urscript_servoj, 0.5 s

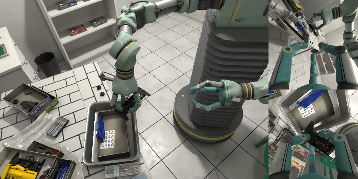R joints 91 59 -84 71 -132 106 20, 575 -515 935, 18 -8 -98, -72 66 -19, 32, tips 0 -18 142, 26 9 145, -25 9 145. L joints 52 -1 -52 80 -103 50 -59, 513 -260 966, 4 -99 -15, -2 -15 99, 36, tips 0 26 146, 23 -13 146, -23 -13 146. Torso joints 310. Camera 948 -372 1468, -65 -17 -74, -16 98 -8
servoj([1.5831, 1.0374, -1.4628, 1.2318, -2.3080, 1.8439, 0.3441]) # right
rq_move(198) # right
set_thumb([0.000, -0.018, 0.142]) # right
set_index([0.026, 0.009, 0.145]) # right
set_middle([-0.025, 0.009, 0.145]) # right
servoj([0.9042, -0.0121, -0.9130, 1.3918, -1.8041, 0.8649, -1.0280]) # left
rq_move(191) # left
set_thumb([0.000, 0.026, 0.146]) # left
set_index([0.023, -0.013, 0.146]) # left
set_middle([-0.023, -0.013, 0.146]) # left
set_torso([0.310])

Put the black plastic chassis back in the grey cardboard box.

servoj([1.4783, 1.0368, -1.4209, 1.0669, -2.1814, 1.5690, -0.1103]) # right
rq_move(225) # right
set_thumb([0.000, -0.017, 0.141]) # right
set_index([0.011, 0.006, 0.139]) # right
set_middle([-0.009, 0.006, 0.139]) # right
servoj([0.9039, -0.0121, -0.9126, 1.3917, -1.8033, 0.8648, -1.0292]) # left
set_thumb([0.000, 0.026, 0.147]) # left
set_index([0.022, -0.013, 0.146]) # left
